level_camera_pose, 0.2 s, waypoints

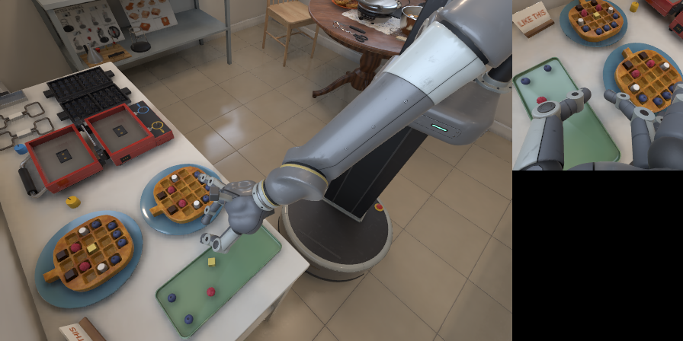R -86 558 258, -68 73 -4, -9 -4 99, 22, tips 0 -24 176, 30 124 157, 0 21 179, -30 122 159. Camera 635, 4 79 61, 100 -5 0
R478639315432573496491496599022t500500500i500500500m500500500r500500500

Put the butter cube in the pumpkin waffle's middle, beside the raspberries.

R481642305432573500497496600022i500499501m500499500r500503497
